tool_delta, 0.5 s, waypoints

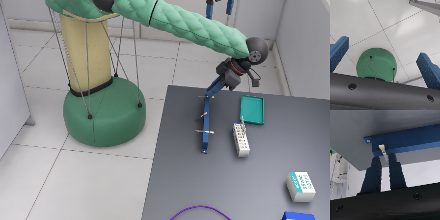R 179 697 980, -57 82 6, -7 3 -100, 13. L 225 543 1269, 0 100 0, -73 0 -69, 110. Camera 755, 2 62 78, 100 -3 0

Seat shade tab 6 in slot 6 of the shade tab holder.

R506501508500500500500 L500500500500500500500
